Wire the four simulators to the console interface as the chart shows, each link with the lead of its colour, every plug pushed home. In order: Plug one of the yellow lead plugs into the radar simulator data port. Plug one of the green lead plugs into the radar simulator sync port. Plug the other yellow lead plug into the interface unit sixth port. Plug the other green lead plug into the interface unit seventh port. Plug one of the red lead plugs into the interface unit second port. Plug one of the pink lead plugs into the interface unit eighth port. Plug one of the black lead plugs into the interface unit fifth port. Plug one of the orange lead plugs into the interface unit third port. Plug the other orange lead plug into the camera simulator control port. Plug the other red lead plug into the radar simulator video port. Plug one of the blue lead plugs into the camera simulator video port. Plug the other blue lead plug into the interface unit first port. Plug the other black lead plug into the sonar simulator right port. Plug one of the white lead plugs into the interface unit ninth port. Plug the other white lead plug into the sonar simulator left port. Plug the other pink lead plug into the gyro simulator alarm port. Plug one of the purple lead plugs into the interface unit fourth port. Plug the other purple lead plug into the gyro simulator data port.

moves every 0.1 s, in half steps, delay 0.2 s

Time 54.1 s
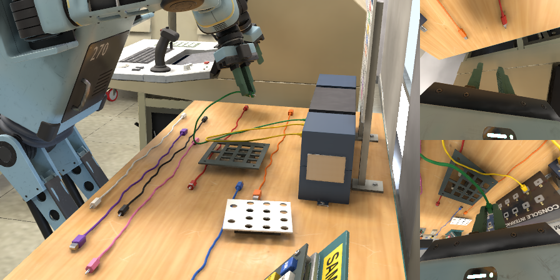C519 R529594610534586463573501569015e485521562 L539590710538586533435500576031e486526759

R535536493500464498500
R535540493500464500500
R539540490500464500500
R541544490500466500500
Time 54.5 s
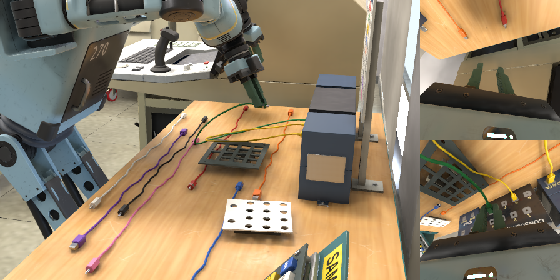C519 R537602609543586473551501586015e485526557 L539590710538586533435500576031e486525759

R547546488500470500500
R552548487502476500500
R552544487502486500500
R549540488
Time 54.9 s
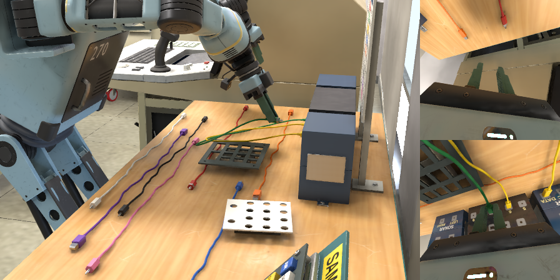C519 R548614606548586486527501596015e485533554 L539590710538586533435500576031e486525759

R541534492
R535528491500500498500
R521514495
R506504499
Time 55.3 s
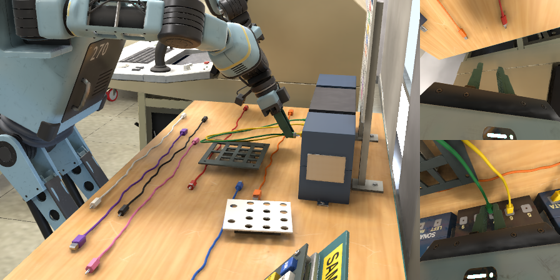C519 R557621604549586487525500597015e486541558 L539590710538586533435500576031e486525759

hold
hold
R500500500
R502500500
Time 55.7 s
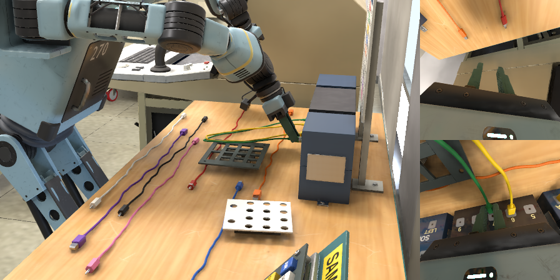C519 R558622604549586487525500597015e486541558 L539590710538586533435500576031e486525759

R506500499500498502500
R510498498503496503500
R512498497
R512500497
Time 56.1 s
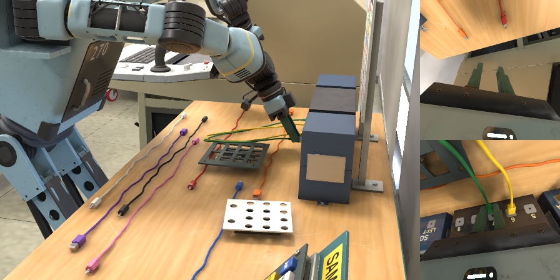C519 R559622604548587489523500597015e486541558 L539590710538586533435500576031e486525759

R510502500
R512500497
R512502497
R514502497
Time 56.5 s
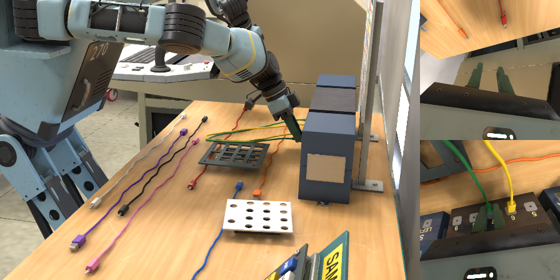C519 R562622603548587489523499597015e486542559 L539590710538586533435500576031e486525759

R517502496
R519502495
R523502492
R527502491
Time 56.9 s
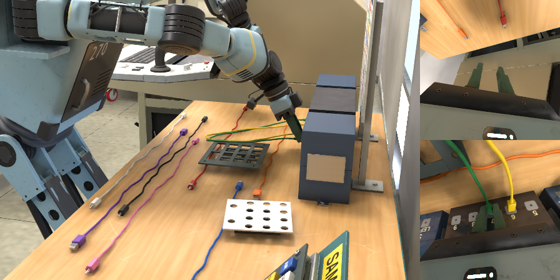C519 R563622603547587489523500597015e486543560 L539589710539586533435500576031e486525759

R523502492
R521502493
R509502496
R500502498
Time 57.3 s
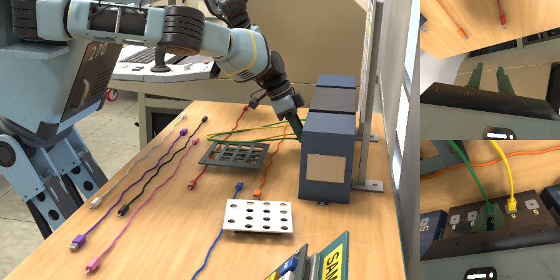C519 R563622603547588489523500597015e486544561 L539589710539586533435500576031e486525759

R498502500
hold
hold
R500500500498500500511
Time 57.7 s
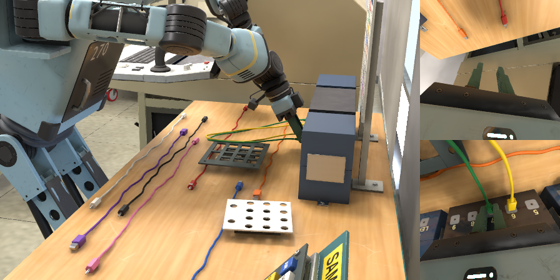C519 R563622603548587489523499597015e486543560 L540590710538586533435500576031e486525759

hold
R500500500
hold
R492488502
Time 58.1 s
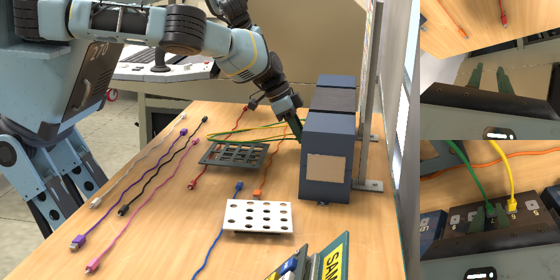C519 R563622603548587488523500597026e486543560 L539590710538586533435500576031e486525759

R479470505
R461450510502500500504
R444434514
R433430511500508500506
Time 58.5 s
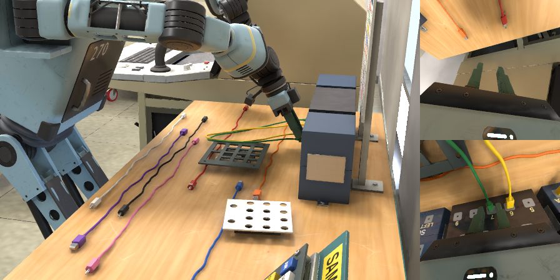C519 R557614604549587489523499597030e485537556 L540590710538586533435500576031e486525759

R425438498498518500500e490440478
R428456483500526502500e488448476
R438474468500534502500e491470480
R448490457500538502500e493486481
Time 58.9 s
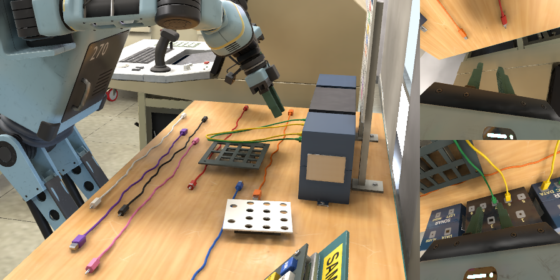C519 R542602603547587482537499593032e483525550 L539590710538586533435500576031e486525759

R454498456500538502500
R456500455500536500500
R456498455498536500500
R456500455499538502500
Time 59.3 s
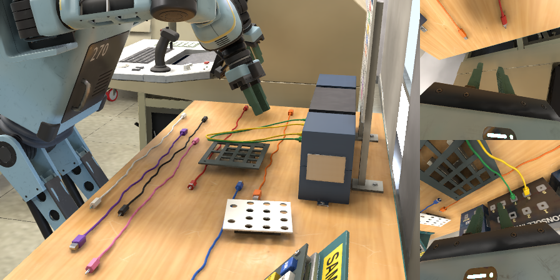C519 R533601594541587471558499581032e481522545 L539590710538586533435500576031e486526759

R458502457500538502500
R458502455500538500500
R456504455500536500500
R458504455500536500500
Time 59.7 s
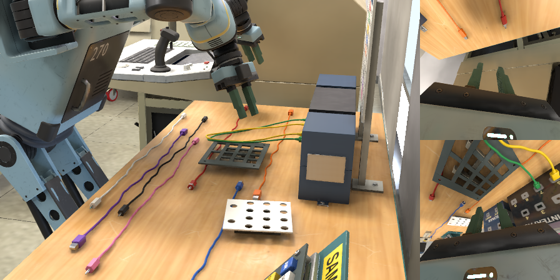C519 R523601585531587461579500561032e479522541 L539590710538586533435500576031e486526759

R458506457499536502500
R458506457499536502500
R458506455500538500500
R458508455500538500500
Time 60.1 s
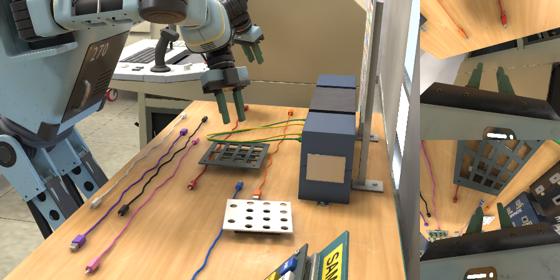C519 R514602575518587454593500537032e477523535 L539590710538586533435500576031e486526759

R458510457500536500500e485502473
R458510457500536500500e482500469
R458512457500536502500
R456518455500536502500
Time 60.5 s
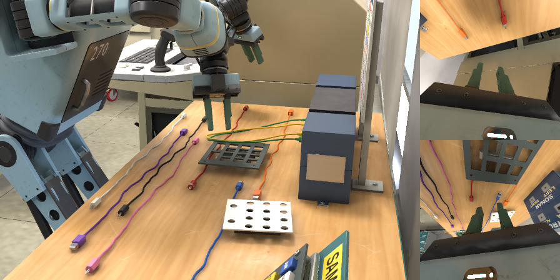C519 R503604564504587451600500506032e473523528 L539590710538586533435500576031e486525759

R457520453498536500500
R461532452498534500500
R466554455500528500500
R474566463500518500500
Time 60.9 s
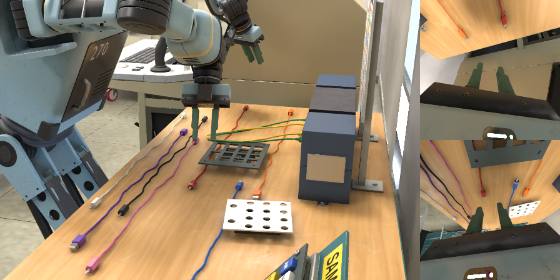C519 R495609555491587451599500483032e469527520 L539590710538586533435500576031e486525759

R488558476
R497538488
R500516498
R500504500
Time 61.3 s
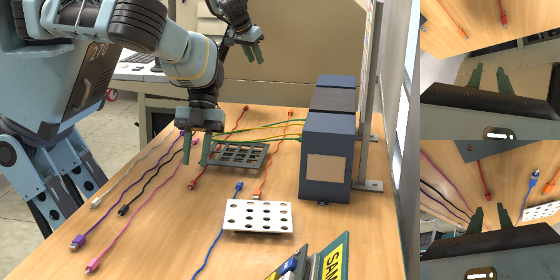C519 R491621549487586451597500475032e467534517 L539590710538586533435500576031e486525759

hold
hold
R499518496
R498536490502498500497e500514500
R495542487
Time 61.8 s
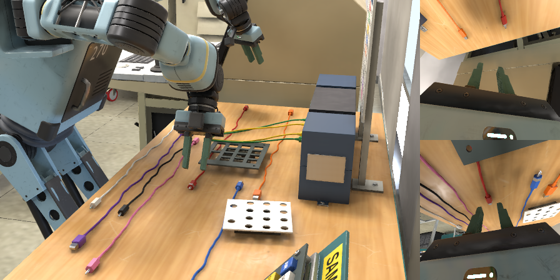C519 R491621549488587451597500475032e467536517 L539590710538586533435500576031e486525759

R497536488
R496522493
hold
hold
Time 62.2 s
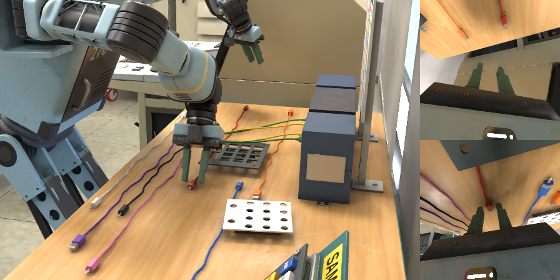C519 R490630547488587452597500476029e466539517 L539590710538586533435500576031e486525759

R500500500500500500471
hold
hold
hold
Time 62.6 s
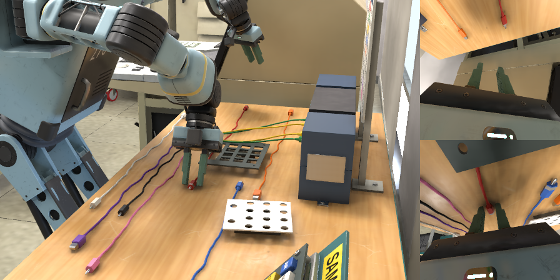C519 R490630547488587452597500476015e466539517 L539590710538586533435500576031e486525759

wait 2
R478486503500498500500
R457470509500496500500
R444450516500492500500
R442432525500486500500
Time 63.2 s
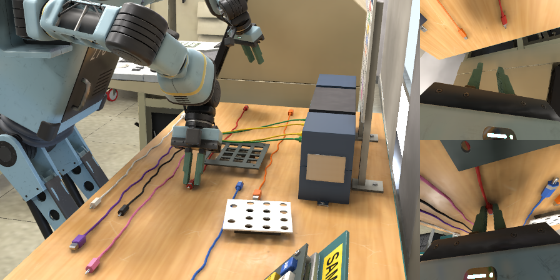C519 R487628547489587452597500477015e465537515 L540590710538586533435500576031e486525759

R457416535498480500500
R473408542499476502500e508440516
R486406545500472502500
R491404546500470502500
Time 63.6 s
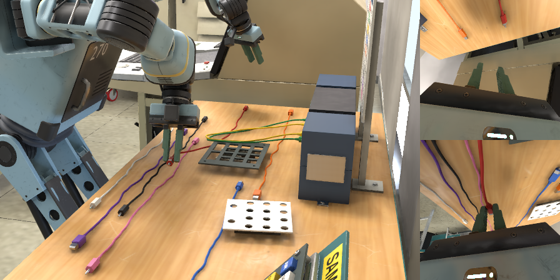C519 R477612554495587451599499490015e464527515 L539590710538586533435500576031e486525759

R493404547498470500500
R498406548498470500500
R506412548500466500500e500434531
R514422546500464500500
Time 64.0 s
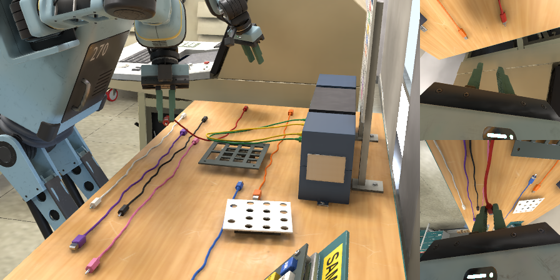C519 R475591564506587451599500512015e465514520 L539590710538586533435500576031e486525759

R523438544500464500500
R533450541500464500500
R541462539500464500500
R546472536500464500500
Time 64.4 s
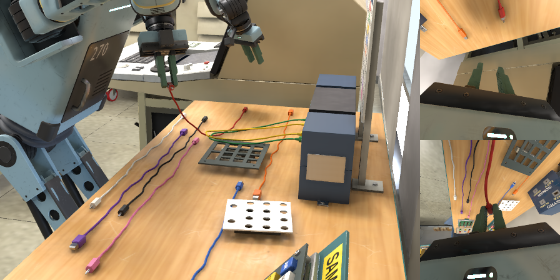C519 R479575574520587454592500539015e465504526 L539590710538586533435500576031e486525759

R552482534500464500500
R556488533500462500500
R559494531500462500500
R564498532500464498500e507502504
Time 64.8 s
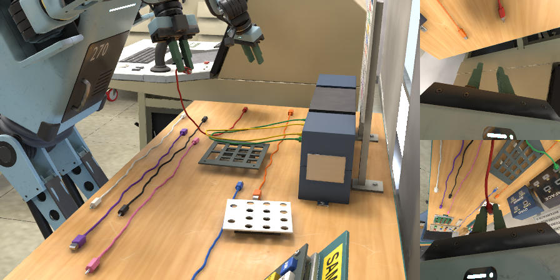C519 R489570582531587461578500562015e466503528 L539590710538586533435500576031e486525759

R566504533500464498500
R571510536500462498500
R578520540502464500500
R583528543502466500500
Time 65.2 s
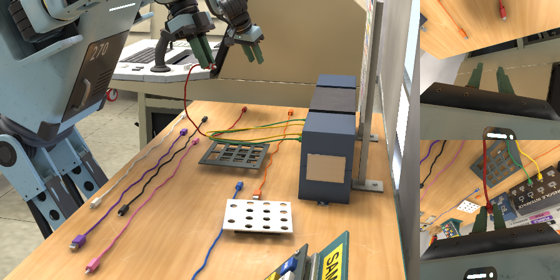C519 R506570590542587473554500584015e469505531 L539590710538586533435500576031e486525759

R585538545500468500500
R584548547500474498500
R580558546501482498500
R575564543502488500500
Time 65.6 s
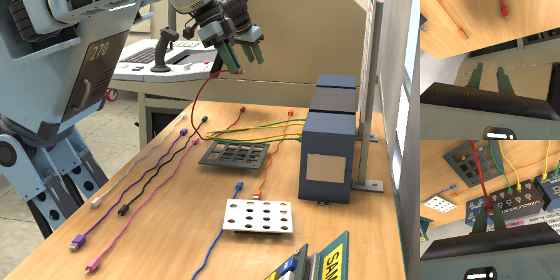C519 R522577598546587482535500594015e476513537 L539590710538586533435500576031e486525759

R572568542500492500500
R570568540500494498500
R568564533501494498500
R565556519
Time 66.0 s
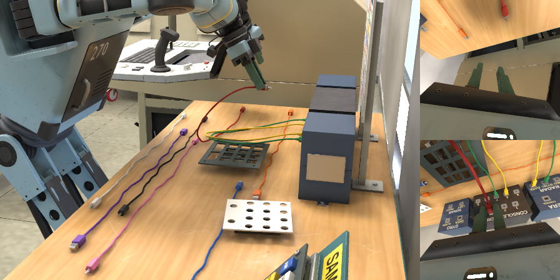C519 R539591608548587486527500596015e483524549 L539590710538586533435500576031e486525759

R561546505
R556538494
R547530490
R539524490500500500500
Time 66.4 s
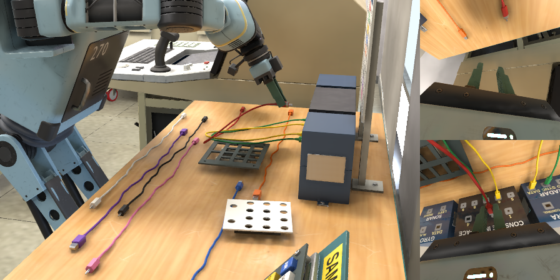C519 R553602611548587488525500597015e485533556 L539590710538586533435500576031e486525759

R523514494
hold
R500500498
hold
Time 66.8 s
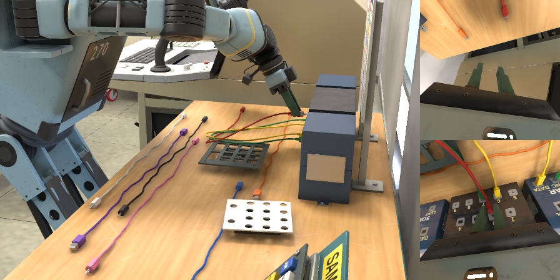C519 R560606609548587488524500597015e486536559 L540590710538586533435500576031e486525759

hold
hold
R506500500500498502500
R512500499
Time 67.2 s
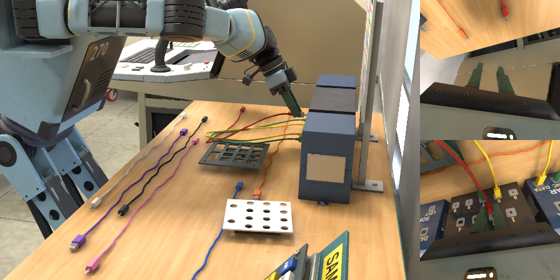C519 R560606609549587488524500597015e486536559 L539590710538586533435500576031e486525759

R512502499
R512502497
R510500498
R510500498
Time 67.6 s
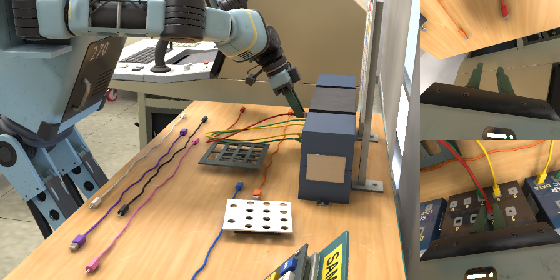C519 R562606609548587489524500597015e486537560 L539590710538586533435500576031e486525759

R512500497
R514500497
R517502496
R519502495
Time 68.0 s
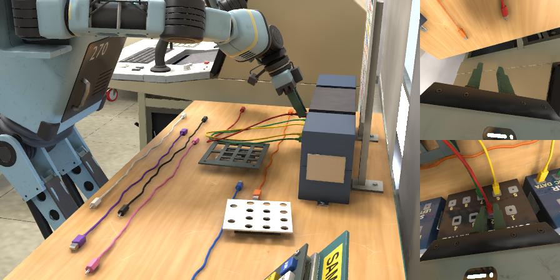C519 R563606609547587489524500597015e486538561 L539590710538586533435500576031e486525759

R525502494
R527502493
R523502492
R521502493
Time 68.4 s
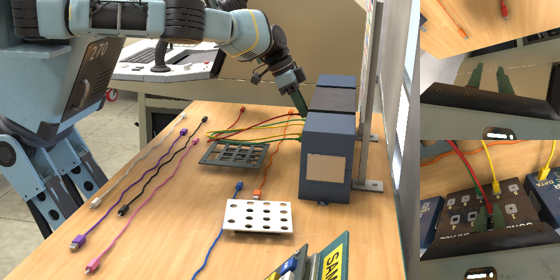C519 R565606608546588489524500597015e486539563 L539589710539586533435500576031e486525759

R512502497
R500502500
R498502500
hold
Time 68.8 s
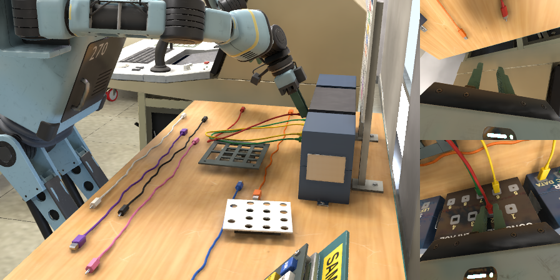C519 R565606608548587489524500597015e486538562 L540590710538586533435500576031e486525759

hold
hold
R500500500500498500511
hold
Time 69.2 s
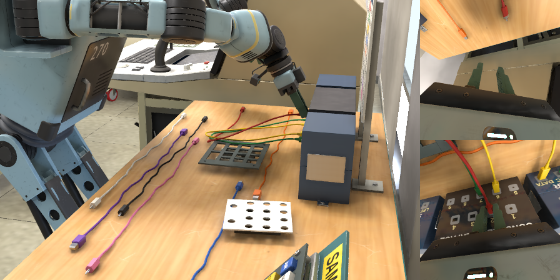C519 R565606608548587489524500597015e486538561 L539590710538586533435500576031e486525759

hold
hold
R498498500 L497500497
R486482503 L485506475500496500500
R471464507500502500504 L472510447500490500500
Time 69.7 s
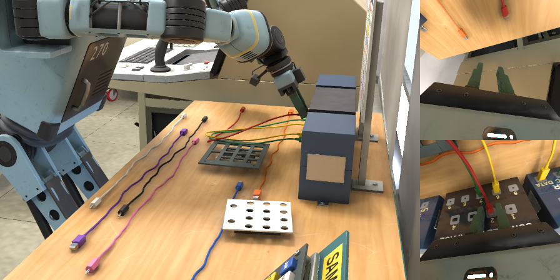C519 R565606608548587489523500597026e486538561 L539590710538586533435500576031e486525759

R448454513 L461514425500488500500
R427454512500504500505e493450471 L455516412500486500500
R419462489500510500500 L451518409500484500500e573484412
R420474460500516500500 L451518409498484500500e566488403
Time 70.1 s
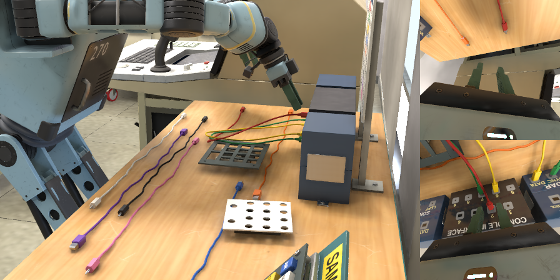C519 R556599610548587488524500597032e485529556 L533592698536586536430500571031e498523747

R430486433500520500500 L450518407498484500500
R440496416500524502500 L450518407500484502500
R446496408500526500500 L452516409499484502500
R448498406500524500500 L451518409498484500500
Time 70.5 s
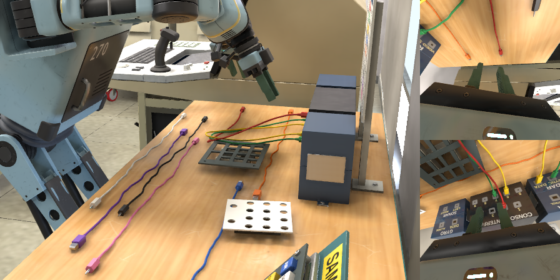C519 R539593600547586483536499593032e480523542 L522596678531586540421500562031e511522724

R448498406500524502500 L449518410500484500500e528514390
R450498407499524502500 L451518409500486500500e519516388
R450498405498524500500e453490437 L451518409498486500500e509506388
R448500406500526502500e451492436 L449520412498484500500e499500387
